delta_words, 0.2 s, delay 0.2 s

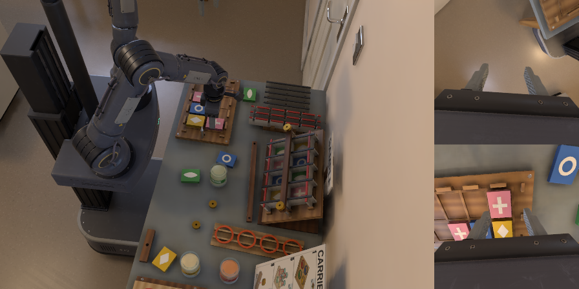R 4 1163 886, 0 100 1, -15 1 -99, 61. L -18 1022 1314, 0 100 0, -72 -1 -69, 65. Base. Camera 1245, 1 83 55, 100 -1 0

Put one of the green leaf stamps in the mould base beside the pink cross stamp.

R left 31 up 30 near 81 ccw 3 open 5 L right 0
